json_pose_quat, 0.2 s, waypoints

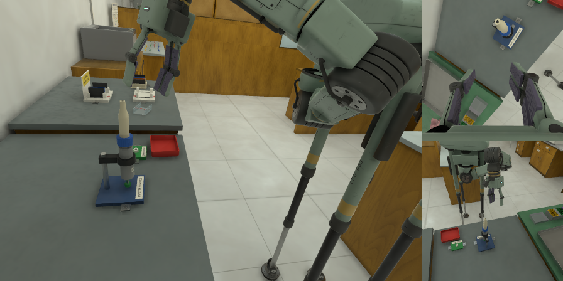R 675 215 338, 28 14 -95, -71 -63 -30, 64. Base. Camera 556 690 467, -4 -89 -46, -99 -1 11
{"arm": {"position": [0.675, 0.215, 0.338], "rotation": [0.123, -0.898, 0.410, -0.099], "gripper": 0.064}, "base": [0.000, 0.000, 0.000]}

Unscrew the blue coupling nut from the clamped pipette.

{"arm": {"position": [0.726, 0.171, 0.318], "rotation": [0.051, -0.845, 0.531, -0.040]}}
